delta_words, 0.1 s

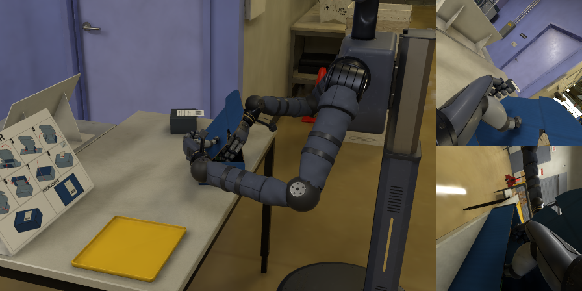R 36 755 1691, -59 80 -12, -1 -15 -99, 60, tips 13 9 123, 21 84 125, 4 84 125, -13 86 122, -28 87 109. L -37 645 1598, 49 2 87, 87 4 -49, 60, tips 16 -10 124, 21 -85 125, 4 -85 125, -13 -86 122, -27 -87 109. Base. Camera 1572, 0 39 92, 100 -1 0

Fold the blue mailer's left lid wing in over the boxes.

R down 15 away 1 tipnear 2 tipright 1 open 3t519497500i500500500m500500500r500500500l500499500 L left 5 down 1 near 2 tipaway 0 open 4t498504500m500500500r500500500l499500500 B500500500
